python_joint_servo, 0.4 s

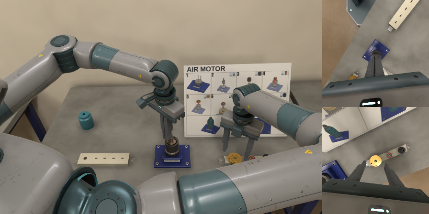R joints 109 65 -122 108 -87 74 -125, 543 -438 910, 0 0 -100, -27 -96 0, 70. L joints 99 -9 -94 89 -81 85 68, 483 -197 989, 0 0 -100, 48 88 0, 2. Torso joints 698. Base. Camera -98 -412 1654, 71 28 -65, 32 -94 -6
right.servo_j([1.900, 1.141, -2.123, 1.878, -1.516, 1.293, -2.174])
right.gripper.move(0.070)
left.servo_j([1.723, -0.150, -1.640, 1.546, -1.420, 1.484, 1.182])
left.gripper.move(0.002)
torso.move(0.698)
base.move(0.000, 0.000, 0.000)

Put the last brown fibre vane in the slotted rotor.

left.servo_j([1.710, -0.150, -1.653, 1.549, -1.435, 1.472, 1.184])
left.gripper.move(0.000)
